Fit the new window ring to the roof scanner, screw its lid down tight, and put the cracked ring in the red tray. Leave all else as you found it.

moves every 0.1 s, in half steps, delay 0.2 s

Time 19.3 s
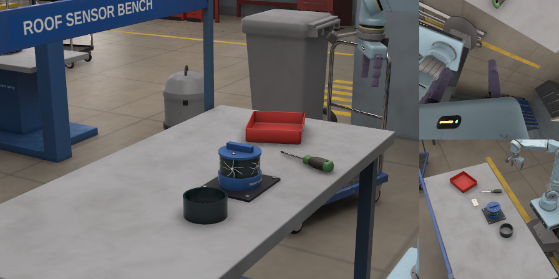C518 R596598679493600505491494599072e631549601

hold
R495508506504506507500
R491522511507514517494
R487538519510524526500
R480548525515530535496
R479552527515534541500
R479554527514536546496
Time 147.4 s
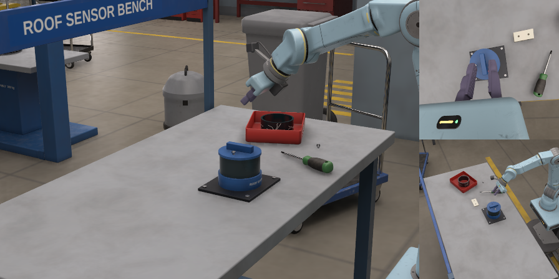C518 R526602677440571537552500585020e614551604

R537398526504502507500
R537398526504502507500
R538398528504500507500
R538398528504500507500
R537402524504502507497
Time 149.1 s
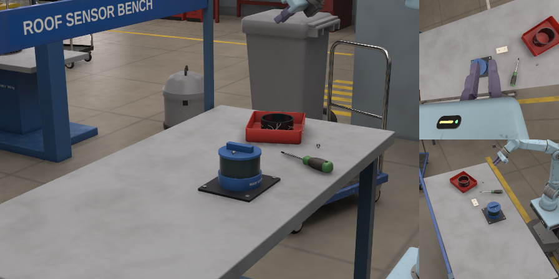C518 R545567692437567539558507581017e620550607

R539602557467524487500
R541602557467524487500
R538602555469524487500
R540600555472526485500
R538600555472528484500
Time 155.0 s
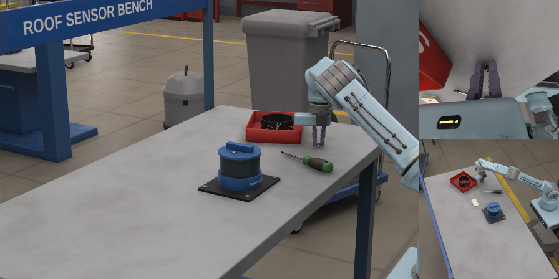C518 R580663744500600493599499489010e579599667

R464424465505476517500
R446442446510464524500
R436450434511458530500
R434456435513458529500
R433458433517460528500
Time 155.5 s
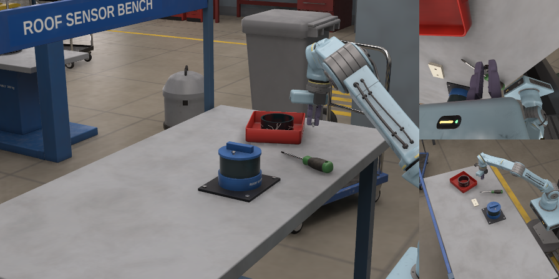C518 R569643733483598498597517516010e583582654

R432460429520458530500
R434464430524458530500
R432470429527458532500
R428474424529460533500
R433478426533462534500
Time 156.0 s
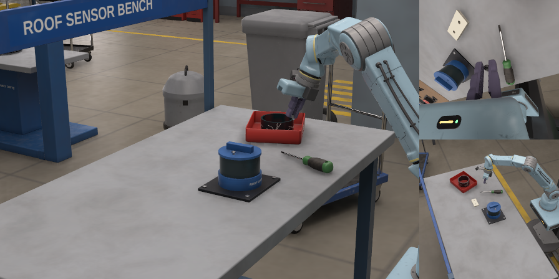C518 R552634716458591505578533553010e590566634

R436482428535464533500
R438486429535468533500
R447492437535472533500
R456496445533478532500
R462500453530482528500
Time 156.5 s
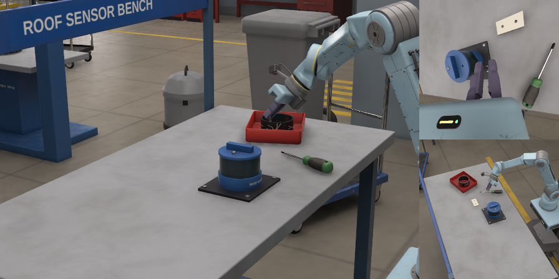C518 R534629696429570512544529585010e601557622

R466502456527486527500
R469504459527488527500
R471506461529490527500
R471508459530492528500
R475512466527494525500
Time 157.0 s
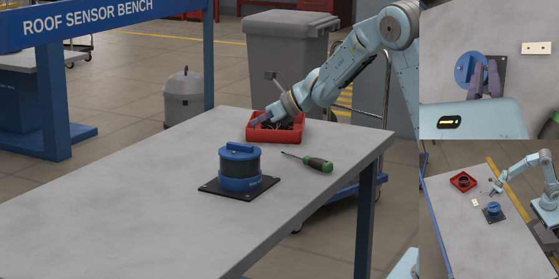C518 R524629683412544517525513596010e603556620

R486524481517496514500e464514507
R494530494508498506500
R497518499
hold
hold
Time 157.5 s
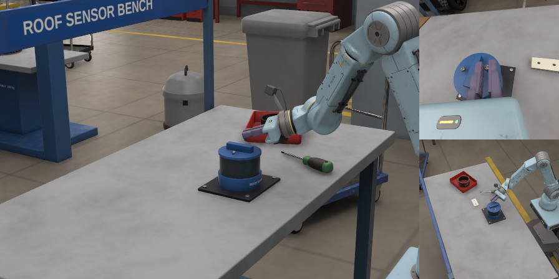C518 R520635677406527520521500598010e595559622

R500502500
hold
R504504499
R505506496
R503510497
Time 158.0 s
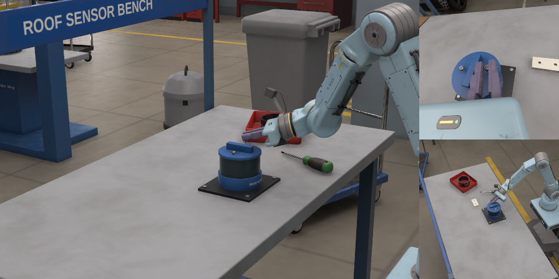C518 R520635677406527520521500598010e595559622

R500510500
R500510500
R500508500
R500508500
R500508500
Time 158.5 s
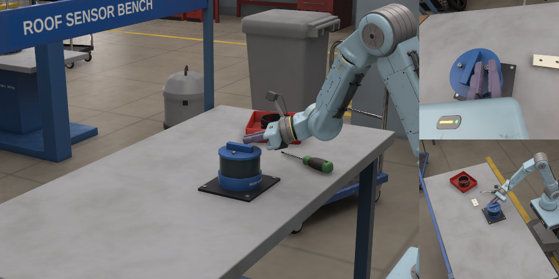C518 R520638676406527520521500598010e594560623

R500508500
R500508500
hold
hold
R500500500500500500503
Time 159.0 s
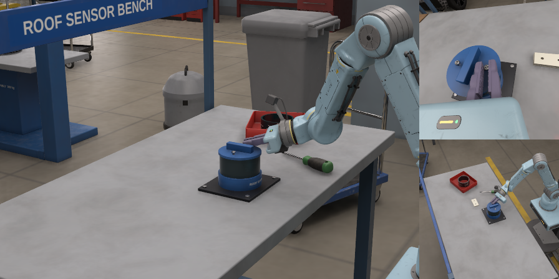C518 R520640677406527520521500598010e593561624

hold
R500500500500500500505
hold
R501500502
R501492502
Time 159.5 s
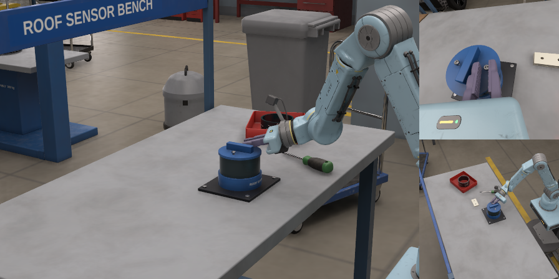C518 R520640677406527520521500598015e593561624

R501480502
R510468505499502498500
R522462510496506493508
R555476521491514486500
R590504535485524479515
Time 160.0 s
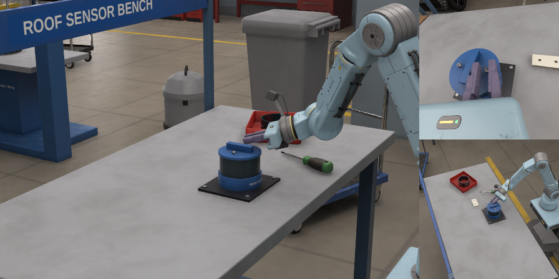C518 R522635678407529521522500598015e598557621

R610522543484532476500
R615526546487536477506
R616524544489538478500
R617524546490538480507
R616522544492540481500
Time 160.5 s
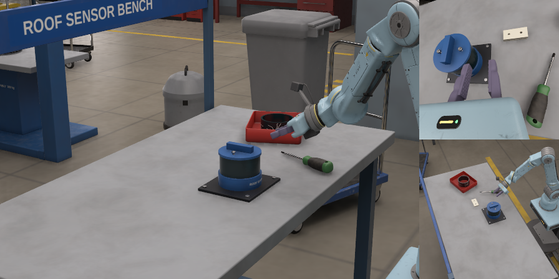C518 R548637688422549539547505588036e612553616

R614522544495542483500
R592518534496534489500
R562512525500522492500
R533506513501512496500
R509502503499504498503
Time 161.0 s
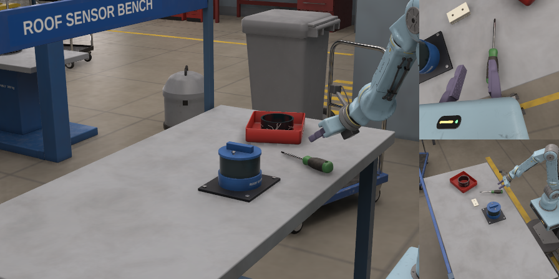C518 R578643699448562559575501566043e617551615

R500500500500502500503
hold
hold
hold
R494516502500502500500
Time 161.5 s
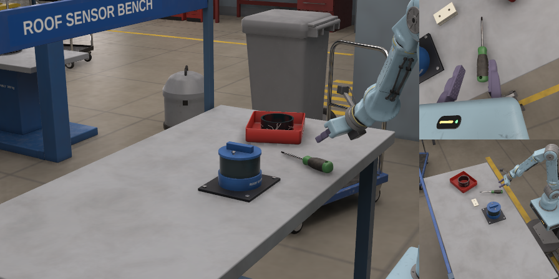C518 R579643700449562560577500564046e617551615

R490536503500506500500
R485552505499510498500
R484560503501512497500
R486566502502508499500
R492564502500506500500
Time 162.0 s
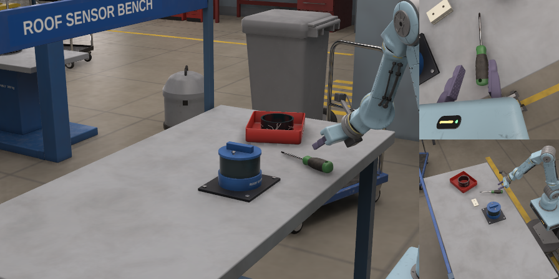C518 R577652700453562563580500560046e605555621

R498548501
R499526498500500500489
R497512497
R492504496
hold
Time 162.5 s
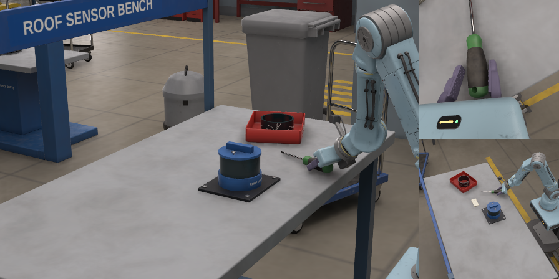C518 R575665700456562565582500557037e593562628

hold
R500500500500500500465
hold
hold
hold
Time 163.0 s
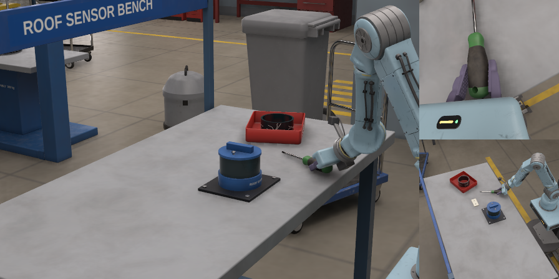C518 R575665700455562565582500557034e593562627

hold
hold
R497480499492490496500
R496458499487480491500
R498454501486478490500
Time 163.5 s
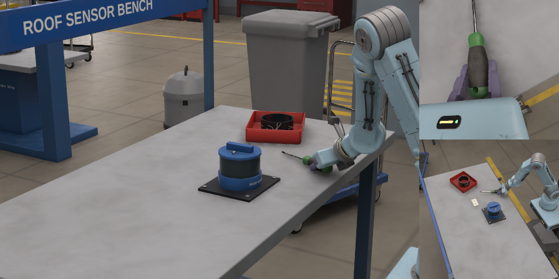C518 R574664700455563564582500558033e596560627

R496462501488480489500
R499466503491482490500
R498468501491484492500
R496472501491486492500
R498474501493486492500
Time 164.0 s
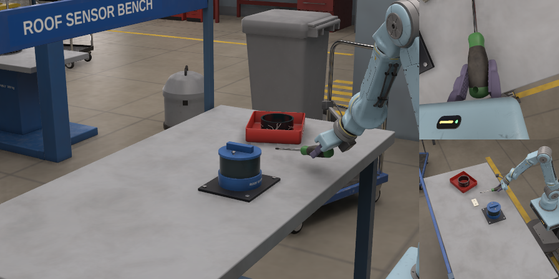C518 R574652700451574545568500573033e611554623

R498474501493484492500
R496476499490480488500
R496478499489478485500
R496480499491478484500e480504498
R496478499491478484500e474506498
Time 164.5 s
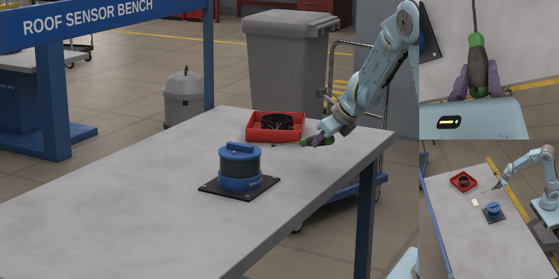C518 R573646700452582533557500582033e613554622

R491474499489470478500e465510500
R491468497486458469500e456514507
R488466495488450460500
R486466496490446455500
R486466496493442452500
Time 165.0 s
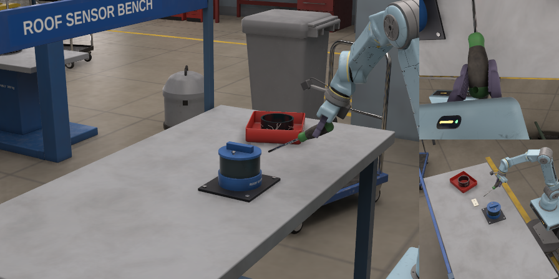C518 R571639699466594510529500596033e603556622

R484466496499440450500
R484466496506442452500
R484468495511442453500
R484468495513442454500
R484470495518442457500
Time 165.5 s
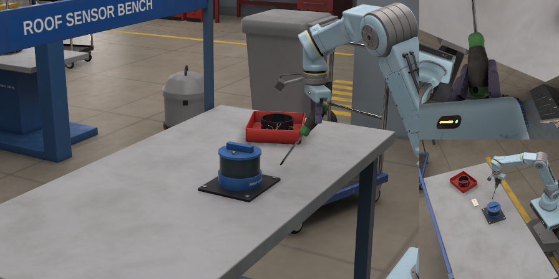C518 R567629698509600503475499597033e593560623

R486478494524440461500
R486488496527440466500e511486461
R488500495528442470500
R488510495532442473500
R490516495533442479500
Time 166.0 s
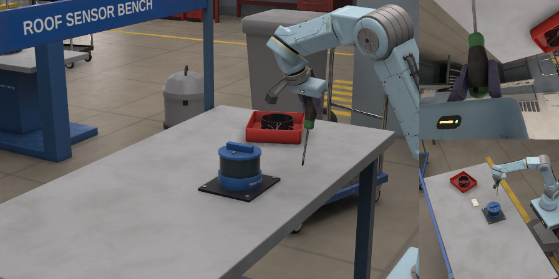C518 R564623697535586537427500569033e593558613

R492520494533444484500
R491518492527452487500
R491514492519466492500
R497512497508482498500
R501514497
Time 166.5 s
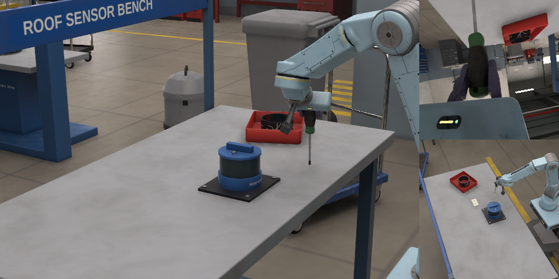C518 R561628696520564574403501526033e599555605

R499512496494498502500
R498512494482500503500
R500514492473502506500
R501514489468502506500
R502516487466502506500
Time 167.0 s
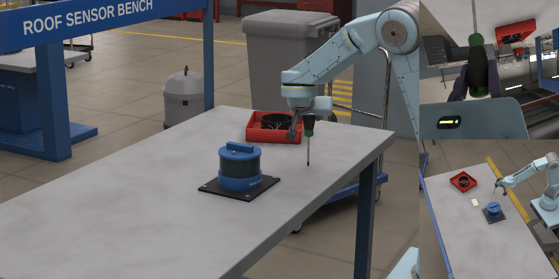C518 R560629695515569571402500520033e600554606

R502516487466502506500
R502516487464502505500
R500516487464502505500
R501516489466502504500
R501516489466502504500
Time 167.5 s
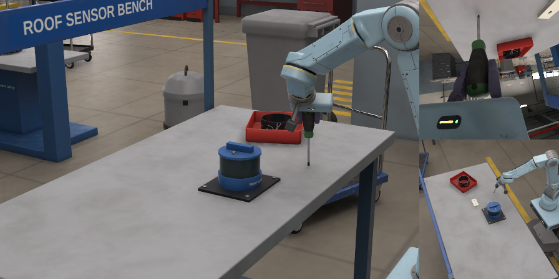C518 R560631692510584554402499520032e604554610

R499514490472500504500
R500514494482500503500
hold
hold
R499512498
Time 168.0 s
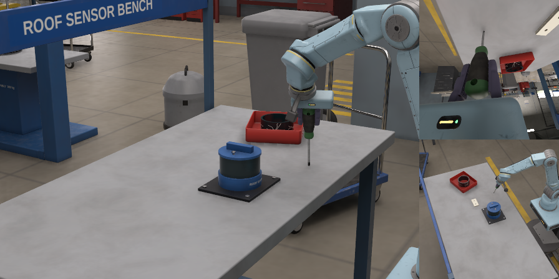C518 R560631690508592539402501520031e604554612

R499496498
R499466498
R497426499494496500500
R492396494496486495500
R480402489493466490500
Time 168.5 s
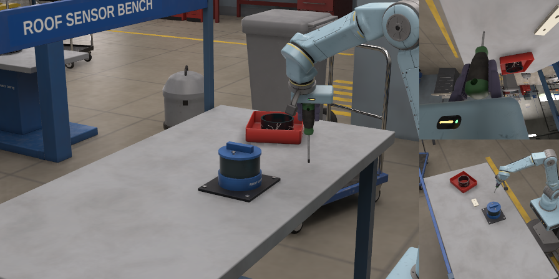C518 R559623690508593535402501519031e606553612

R465432482488442483500
R456460478485426478500
R454476474484416476500
R459486475485412478500
R461490474483412480500
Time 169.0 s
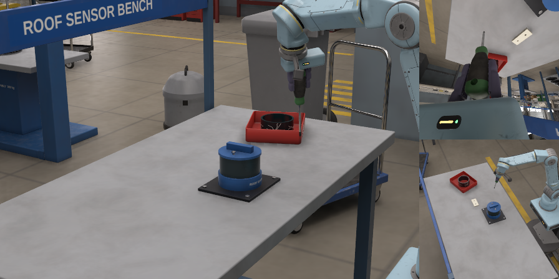C518 R550606685506596528409517463031e605554613

R461490474484412482500
R461488476485410484500
R464488478485410486500
R465490482486410488500
R466488483486408490500
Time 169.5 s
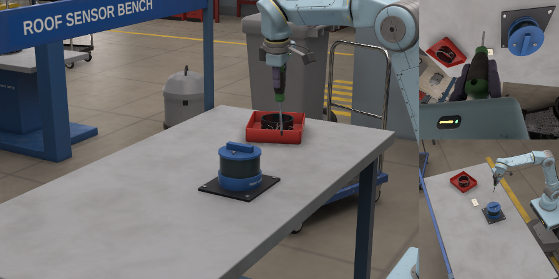C518 R539603678503599517472517406031e600556617

R468488485487408491500
R467488487487410493500
R468488491488410495500
R464490492487408498500
R467492494487410500500
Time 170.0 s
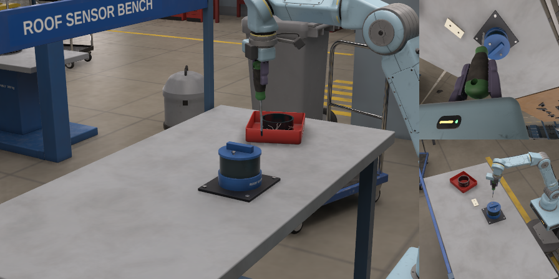C518 R530600674501600506555505417031e595559623

R474494496492430500500
R482494497494452502500
R489496499496476501500
hold
R500500500
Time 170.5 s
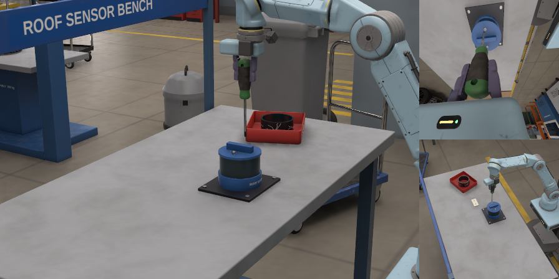C518 R524598673499600498591500460031e590563628

hold
R500502500
R504512499
R508522498500498500500
R506518498
R502512499
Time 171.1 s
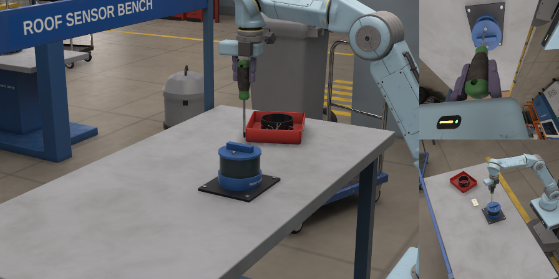C518 R525601673499600498592500460031e591563628

R500514500
R500514500
R500510500
hold
R498508501499500498500
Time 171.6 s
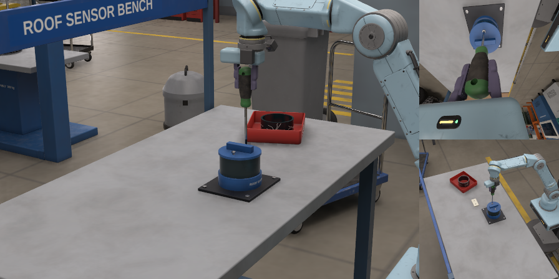C518 R525603673499600499592501460031e592562627

hold
hold
R497508499500530500500
R494508494500560500500
R491508492499580498500
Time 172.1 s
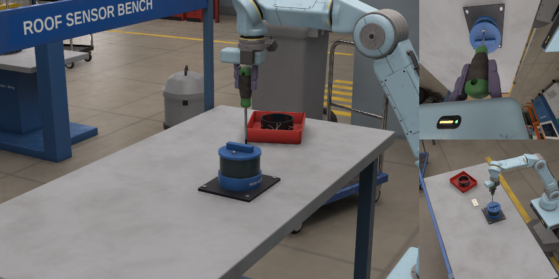C518 R525603672499600499590501457031e592562627

R489508493499592498500
R487508493499598498500
R486508496499600498500
R485508498497604499500
R485508500497606499500
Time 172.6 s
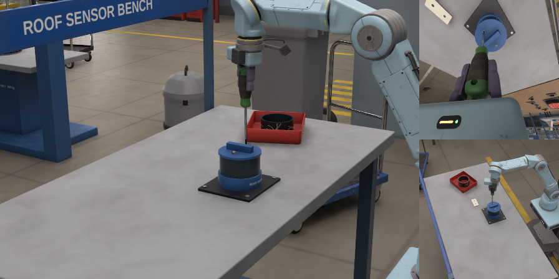C518 R522603671498600501522501402031e589562624

R484508503497606499500
R487508504497608499500
R488506508497608499500
R490506509498608501500e468516491
R491506511498612501500e469516493
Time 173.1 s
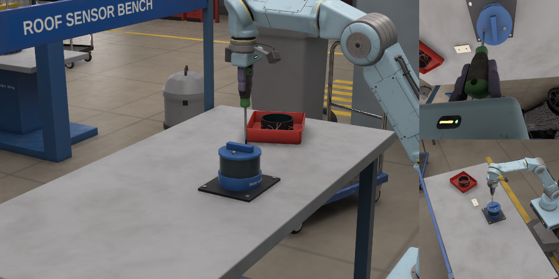C518 R519604672498600502437501423031e583565622

R493506513498612501500e472516496
R498504513498612501500
R502504512498614501500
R504504511499616503500
R507504510499616503500
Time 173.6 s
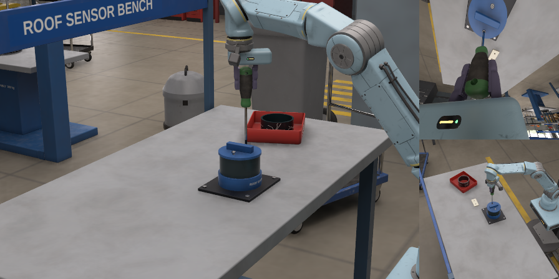C518 R518604676501600503401500517031e576569620

R509504510499616503500
R511504507499618503500
R512504505499618503500
R513504500501618502500
R513504496501616502500
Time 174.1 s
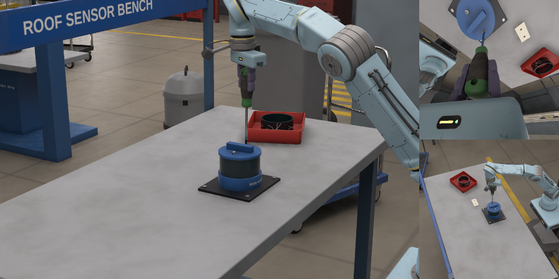C518 R521604679502600501481500598031e571572618

R507504496501582502500
R501504497501534502500
hold
hold
R496494501
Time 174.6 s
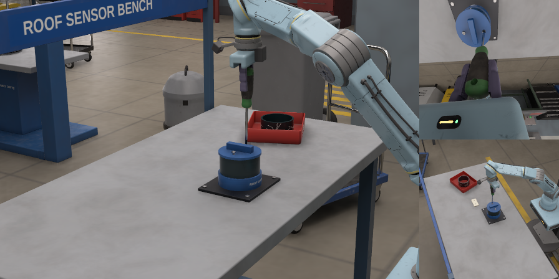C518 R523604678502600500540500592031e569572614

R496484501501492502500
R492484502501450502500
R488492502498406501500
R484500501497388499500
R483500499500384500500
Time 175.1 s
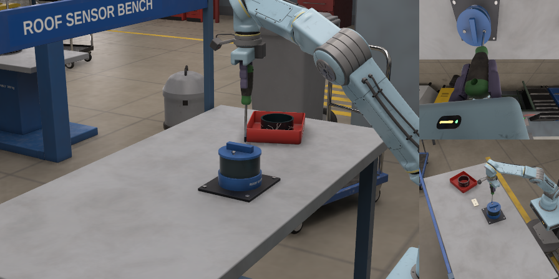C518 R522601678501600500515500599031e571572618

R484500495500384500500
R487500491499386498500e509496508
R490500488500384500500e509494503
R493500485500384500500e516490504
R497500484499388498500e518488505
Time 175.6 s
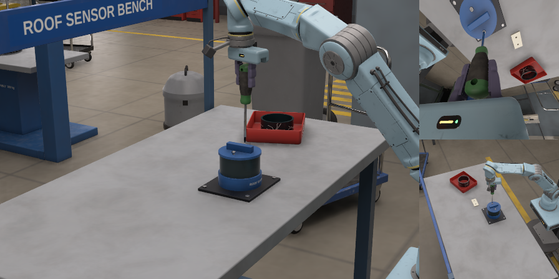C518 R518602677501600501418500557031e575570621

R497500484499390498500e520486504
R502498485498388501500e521486502
R506498486498388501500
R509500487500390500500
R509500489500394500500
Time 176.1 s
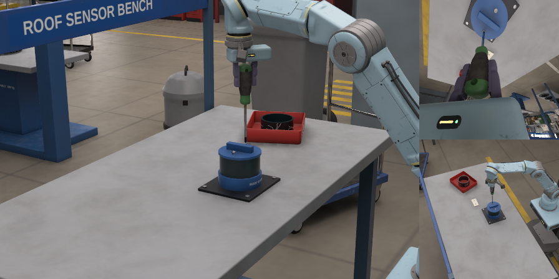C518 R518602673499600501410500455031e580566622

R512500492500394500500
R513500494500394500500
R514498498500396500500
R515500500500398500500
R513500502500400500500
